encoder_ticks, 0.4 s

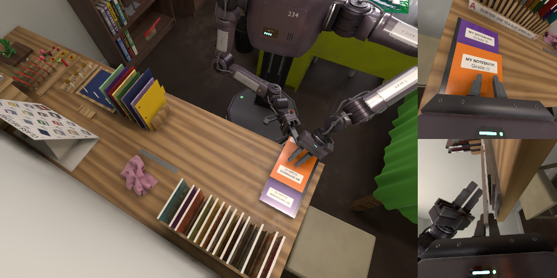R joints 17 5 -83 86 42 -6 -72, 434 222 30, 78 62 0, 0 0 -100, 7. L joints 98 76 -122 119 -20 -13 -61, 529 224 57, 61 -37 -69, -15 -92 36, 24. Torso joints 624. Base. Camera 929 99 950, -37 -23 -90, -40 92 -8
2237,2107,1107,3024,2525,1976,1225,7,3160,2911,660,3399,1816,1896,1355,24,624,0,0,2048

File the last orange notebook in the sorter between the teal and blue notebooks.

2274,2220,1107,3168,2511,1982,1234,0,3248,2904,752,3322,1660,2145,1422,24,622,0,0,2048
